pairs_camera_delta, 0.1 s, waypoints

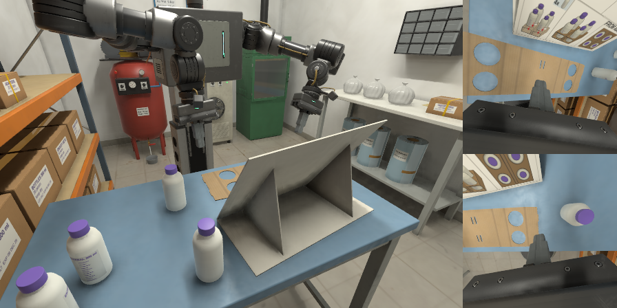R -93 -33 657, 10 92 38, -84 29 -46, 0. L 246 -89 807, -30 95 8, -85 -22 -47, 0. Base. Camera 1294, -1 -89 -45

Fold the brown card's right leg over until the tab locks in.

R: position x=+0 y=+49 z=+36 rotation rx=+0.6 ry=-0.1 rz=+1.5 | L: position x=-10 y=+45 z=+23 rotation rx=+2.3 ry=-0.9 rz=+0.7 grip=+1 | base forward=+0 left=+0 turn_left=+0.0
